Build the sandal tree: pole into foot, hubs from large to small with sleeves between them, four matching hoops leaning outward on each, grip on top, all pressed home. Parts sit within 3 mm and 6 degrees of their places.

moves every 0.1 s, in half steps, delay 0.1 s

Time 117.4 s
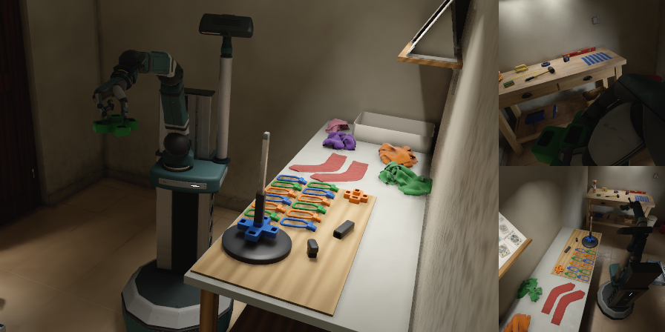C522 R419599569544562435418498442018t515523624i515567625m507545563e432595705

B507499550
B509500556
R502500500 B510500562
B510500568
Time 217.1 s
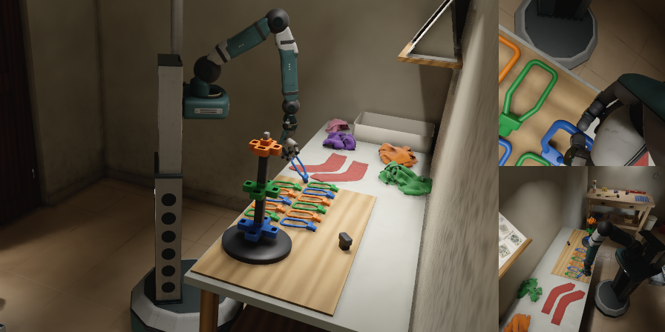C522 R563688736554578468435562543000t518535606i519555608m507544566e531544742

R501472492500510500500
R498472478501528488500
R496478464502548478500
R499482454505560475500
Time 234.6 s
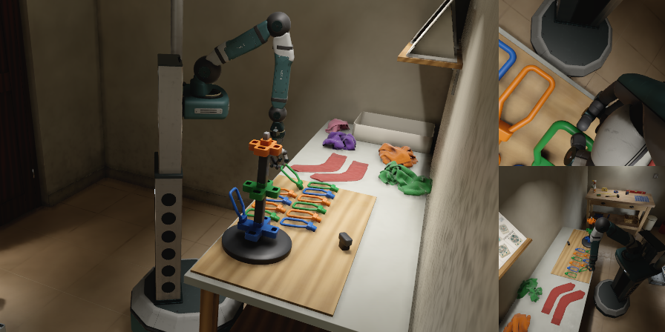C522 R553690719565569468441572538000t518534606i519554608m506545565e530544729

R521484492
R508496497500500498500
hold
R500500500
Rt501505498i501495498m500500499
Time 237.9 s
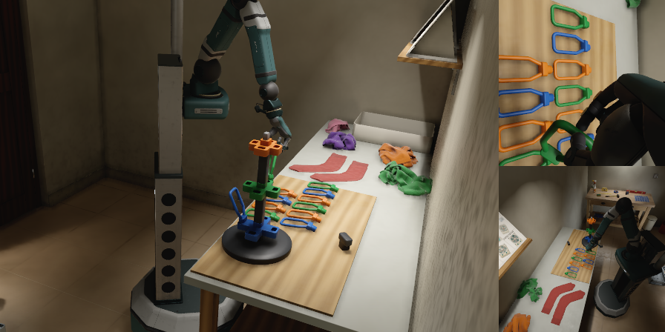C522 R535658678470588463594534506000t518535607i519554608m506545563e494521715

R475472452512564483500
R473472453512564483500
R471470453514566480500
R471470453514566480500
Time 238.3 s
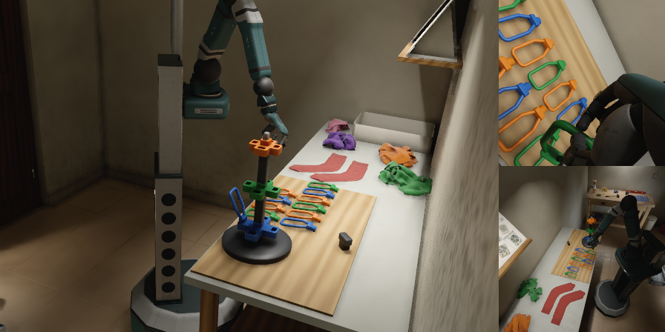C522 R530652669471595488590523463000t518535607i519554608m506545563e487518715

R469472453512564481500
R469474453512564481500
R467472453514566480500
R465474454514564480500
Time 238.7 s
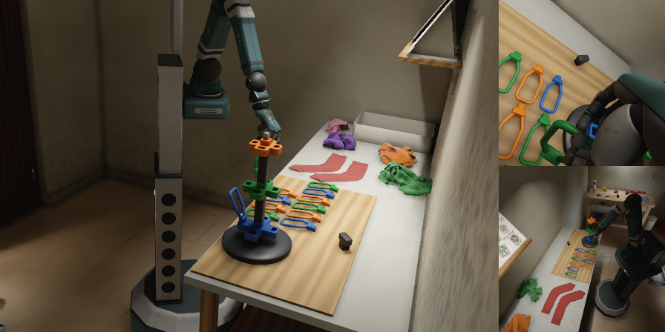C522 R525646660485598510564517425000t518535607i519554608m506545563e481517715

R463474456512564481500
R463474456512564481500
R461476456514564480500
R461476456512564481500
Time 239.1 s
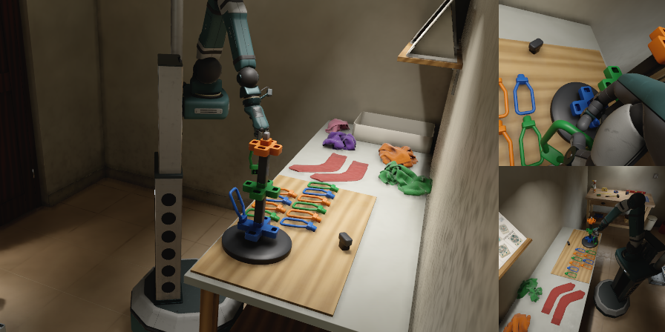C522 R518640651509597522524519405000t518535607i519554608m506545563e476516715

R461476456512564479500
R459478456512566479500
R459478458514564480500
R459478458514564480500
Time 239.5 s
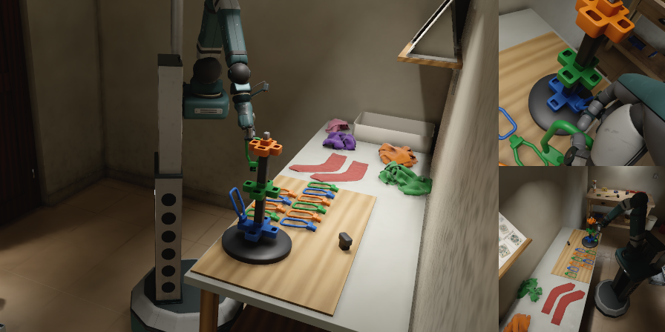C522 R512635642535591520480528406000t518535607i519554608m506545563e473515715

R459482458514564480500
R459482458514566480500
R459484458514566480500
R461484458514564482500
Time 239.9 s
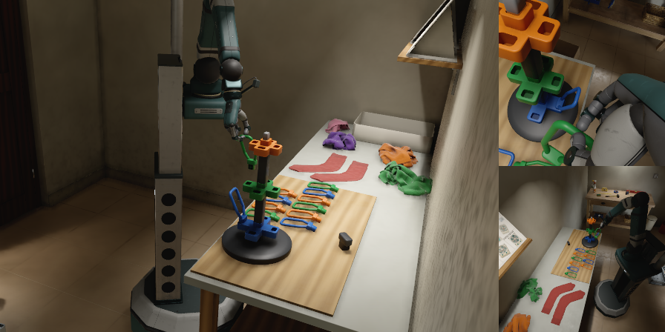C522 R504630632556583507444544430000t518535607i519554608m506545563e471516713

R461486456514564482500
R461488456514566482500
R463490458514566484500
R465492458516566484500
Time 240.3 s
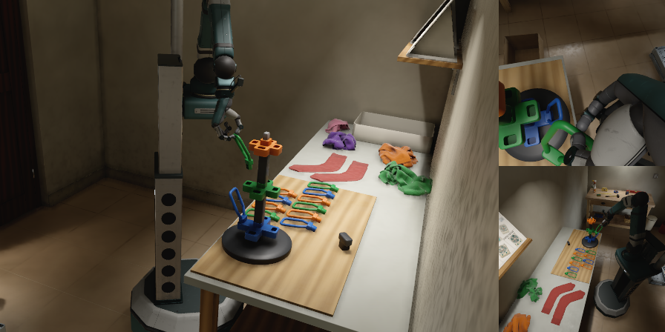C522 R497627622565575485425559469000t518535607i519554608m506545563e470517709

R467496455517566486500
R473500453517562488500
R484506460515550492500
R495508470511534495500
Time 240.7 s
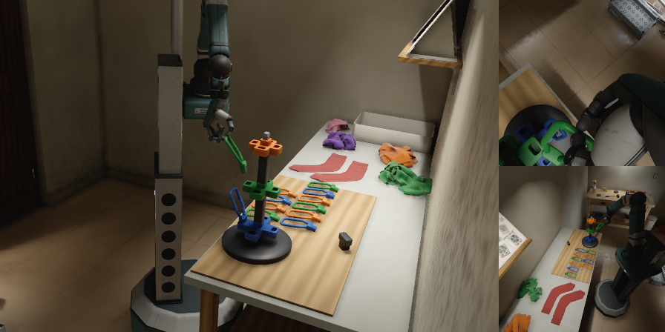C522 R491627612559572465427567513000t518535607i519554608m506545563e470521701

R498506486504516498500
R500502498500504500500
hold
R500498500500500500500
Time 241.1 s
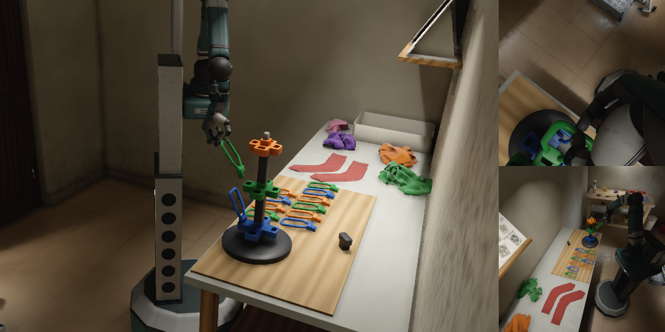C522 R490628609556573461430567524000t518535607i519554608m506545563e470522699

R504500500
R514506498500502500500
R524512497500504498500
R526512497500504498500
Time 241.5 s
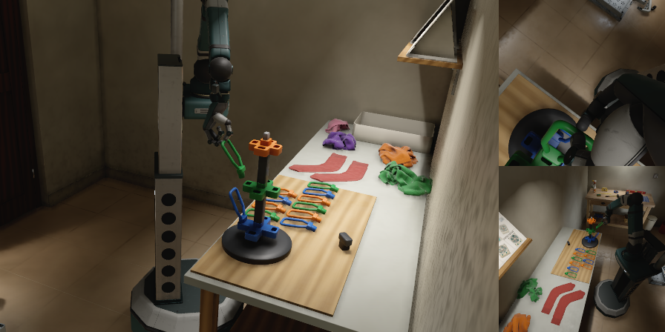C522 R492629609556572460431568524000t518535607i519554608m506545563e471523698

R520510500
R510506501
hold
R502500500500502500500
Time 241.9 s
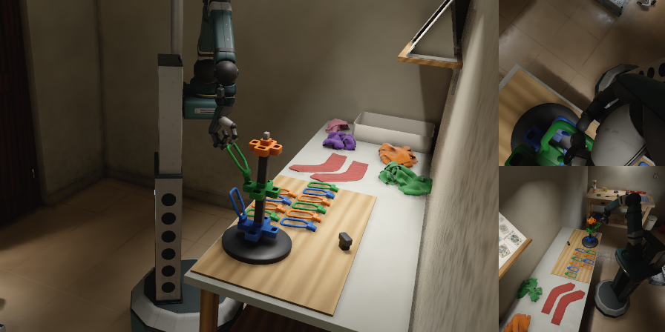C522 R495630608556572459431568525000t518535607i519554608m506545563e473523697

hold
hold
R498504500
R498508500500498500500
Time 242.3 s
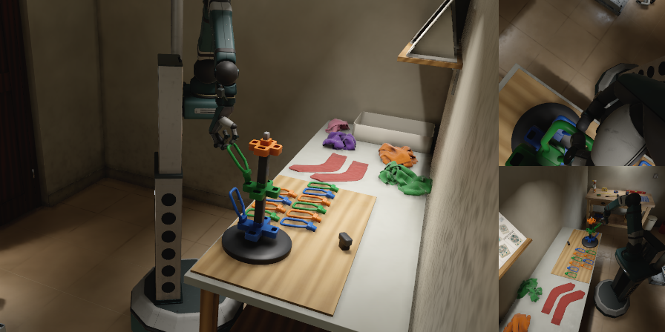C522 R496631608556572459432568526000t518535607i519554608m506545563e473523697

R498508500
R500508500
R500508502
R500508502
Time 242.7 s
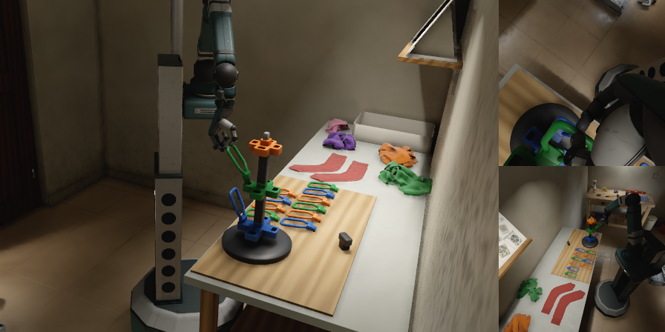C522 R495633608556572459431568525000t518535607i519554608m506545563e473524696

R500508500
R500508500
hold
R500502500
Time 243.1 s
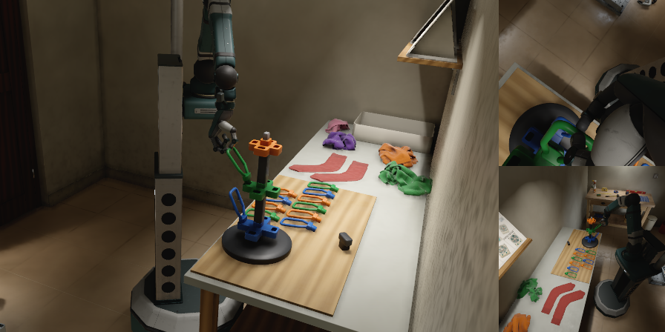C522 R495634608556572459431568526000t518535606i519554608m506545563e473524695

hold
hold
R508496497500498500500
R518490496500496500500
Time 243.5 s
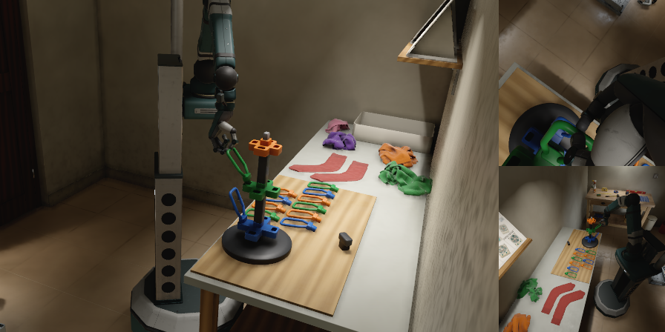C522 R496634608557572460431568525000t518535607i519554608m506545563e473525695

R524490495500496500500
R526494497500496500500t501507497m500500499
R522504498500496500500
R516510496
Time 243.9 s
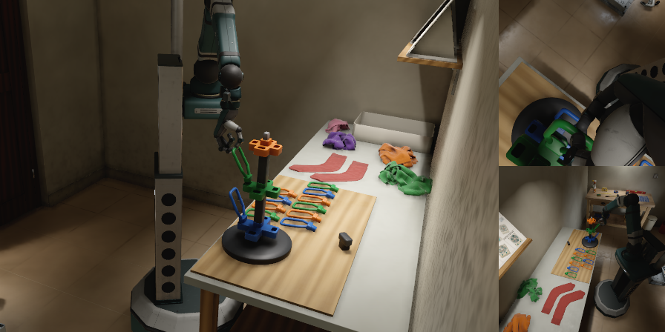C522 R501633607558572462430568523000t518535607i519554608m506545563e475525694

R508508497500498500500
hold
hold
hold
Rt501505498i501496498
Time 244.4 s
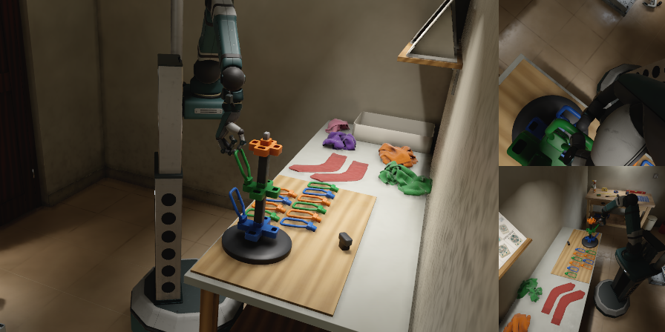C522 R502634607558572462430568522000t518535607i519554608m506545562e475526693

Rt500501499i500499499
Rt500499500i500501500
Rt500496501i499504500
Rt500494501i499507500m500500501
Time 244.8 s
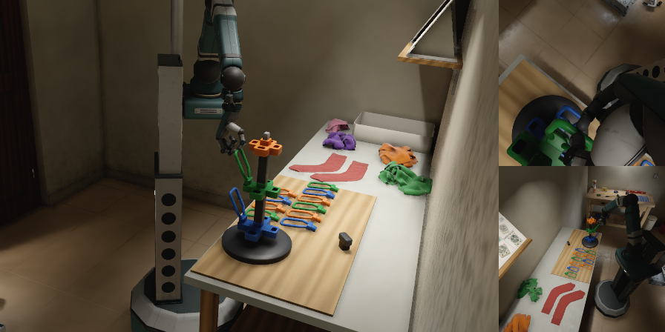C522 R502634607558572462430568522001t518534607i520555608m506545562e475526693

Rt499489501i498514500m500499505
Rt499495500i498510500m500498507
Rt499498499m500498508
Rt500502499m500500506
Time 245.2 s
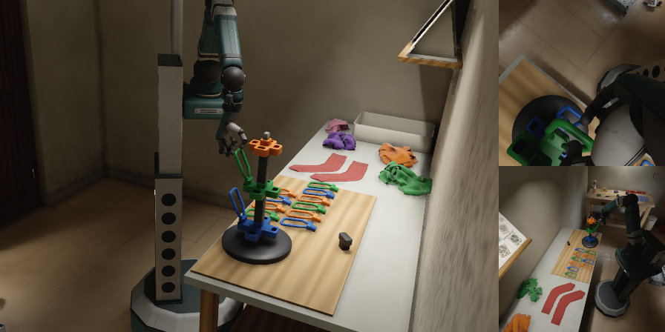C522 R502634607558572462430568522015t517525608i517567608m506543568e475526693

Rt500501499m500501504
Rm500501503
hold
R498496502
